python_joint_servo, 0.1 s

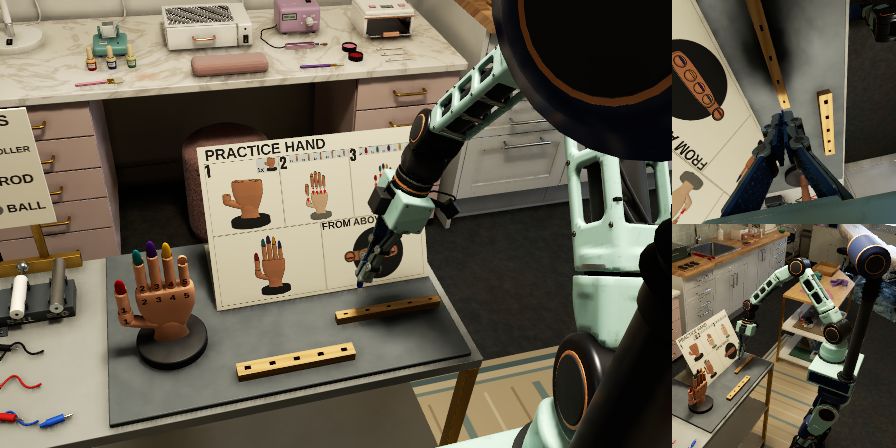R joints 16 43 17 103 12 37 -102, 525 69 131, 0 32 -95, -100 0 0, 1. Torso joints 439. Base. Camera -247 390 901, 74 -25 -63, -28 -96 5
arm.servo_j([0.274, 0.746, 0.301, 1.799, 0.208, 0.644, -1.787])
arm.gripper.move(0.001)
torso.move(0.439)
base.move(0.000, 0.000, 0.000)

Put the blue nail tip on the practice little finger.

arm.servo_j([0.204, 0.680, 0.308, 1.790, 0.212, 0.696, -1.697])
arm.gripper.move(0.000)
